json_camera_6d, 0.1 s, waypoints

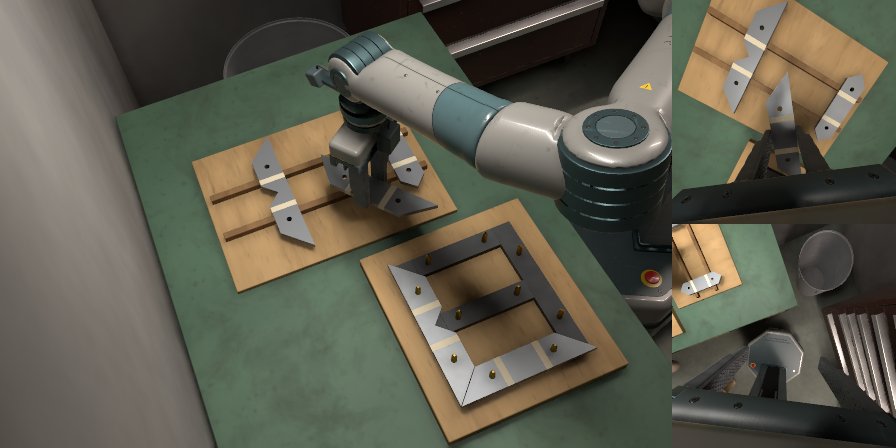R 265 -541 1155, 8 53 84, 12 -84 52, 128. L 54 -58 1115, 8 53 84, 51 -74 43, 43. Base. Camera 998, -7 -53 -84
{"right": {"position": [0.265, -0.541, 1.155], "rotation": [-0.990, -0.058, 0.127, 0.116, -0.845, 0.522], "gripper": 0.128}, "left": {"position": [0.054, -0.058, 1.115], "rotation": [-0.854, -0.400, 0.331, 0.514, -0.744, 0.427], "gripper": 0.043}, "base": [0.000, 0.000, 0.000]}

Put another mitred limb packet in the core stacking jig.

{"right": {"position": [0.266, -0.541, 1.155], "rotation": [-0.990, -0.059, 0.126, 0.117, -0.844, 0.523], "gripper": 0.128}, "left": {"position": [0.104, -0.026, 1.090], "rotation": [-0.976, -0.131, 0.171, 0.202, -0.834, 0.513], "gripper": 0.032}, "base": [0.000, 0.000, 0.000]}
